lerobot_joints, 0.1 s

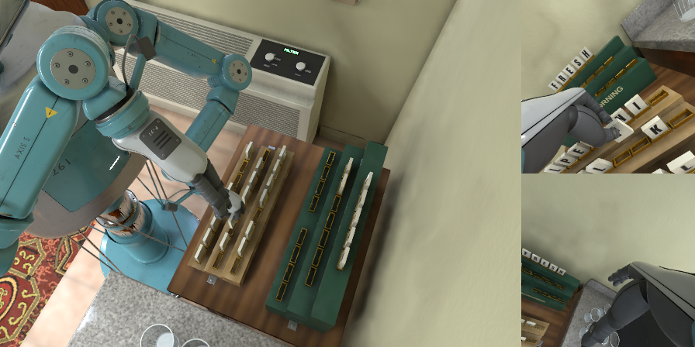R joints 116 -3 -60 70 65 -113 64, 466 38 636, 0 0 -100, 100 0 0, 96, tips 15 -12 123, 21 106 124, 4 106 125. L joints 44 38 -84 120 0 -95 99, 395 158 135, 12 4 -99, -94 -32 -12, 0, tips 15 -36 124, 17 -54 125, 6 -44 68. Torso joints 421. Base. Camera 699 -92 1148, -28 35 -89, 80 60 -2
{"right_j1.pos": 116.0, "right_j2.pos": -2.7, "right_j3.pos": -60.0, "right_j4.pos": 70.4, "right_j5.pos": 64.7, "right_j6.pos": -112.7, "right_j7.pos": 64.2, "right_grip.pos": 100, "right_thumb_x.pos": 15.0, "right_thumb_y.pos": -12.0, "right_thumb_z.pos": 123.1, "right_index_x.pos": 21.2, "right_index_y.pos": 105.6, "right_index_z.pos": 124.3, "right_middle_x.pos": 4.0, "right_middle_y.pos": 106.3, "right_middle_z.pos": 125.3, "left_j1.pos": 43.5, "left_j2.pos": 37.9, "left_j3.pos": -84.3, "left_j4.pos": 120.2, "left_j5.pos": 0.3, "left_j6.pos": -95.2, "left_j7.pos": 99.4, "left_grip.pos": 0, "left_thumb_x.pos": 15.3, "left_thumb_y.pos": -36.2, "left_thumb_z.pos": 124.1, "left_index_x.pos": 16.6, "left_index_y.pos": -54.0, "left_index_z.pos": 125.5, "left_middle_x.pos": 6.2, "left_middle_y.pos": -43.9, "left_middle_z.pos": 67.7, "t1.pos": 421.1, "forward.pos": 0.0, "left.pos": 0.0, "turn_left.pos": 0.0}

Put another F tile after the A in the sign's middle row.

{"right_j1.pos": 116.1, "right_j2.pos": -2.7, "right_j3.pos": -60.0, "right_j4.pos": 70.3, "right_j5.pos": 64.7, "right_j6.pos": -112.7, "right_j7.pos": 64.1, "right_grip.pos": 100, "right_thumb_x.pos": 15.0, "right_thumb_y.pos": -12.0, "right_thumb_z.pos": 123.1, "right_index_x.pos": 21.2, "right_index_y.pos": 105.6, "right_index_z.pos": 124.3, "right_middle_x.pos": 4.0, "right_middle_y.pos": 106.3, "right_middle_z.pos": 125.3, "left_j1.pos": 48.4, "left_j2.pos": 41.9, "left_j3.pos": -79.6, "left_j4.pos": 124.5, "left_j5.pos": 7.8, "left_j6.pos": -96.4, "left_j7.pos": 95.0, "left_grip.pos": 0, "left_thumb_x.pos": 16.1, "left_thumb_y.pos": -46.3, "left_thumb_z.pos": 121.2, "left_index_x.pos": 18.3, "left_index_y.pos": -43.2, "left_index_z.pos": 121.6, "left_middle_x.pos": 6.2, "left_middle_y.pos": -43.9, "left_middle_z.pos": 65.3, "t1.pos": 420.9, "forward.pos": -0.1, "left.pos": -0.1, "turn_left.pos": 0.0}
